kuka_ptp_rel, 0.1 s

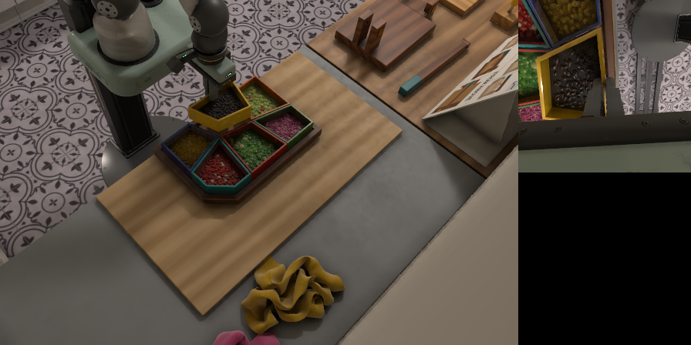R joints -35 3 -33 131 -1 46 92, 381 3 975, 0 -4 -100, -100 0 0, 4. Torso joints 493. Base. Camera 943 -435 1845, -34 37 -87, 70 72 3

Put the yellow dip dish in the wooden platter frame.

PTP_REL {A1 0.16, A2 0.31, A3 0.00, A4 0.11, A5 0.24, A6 -0.37, A7 -0.32}
GRIP(0.0)
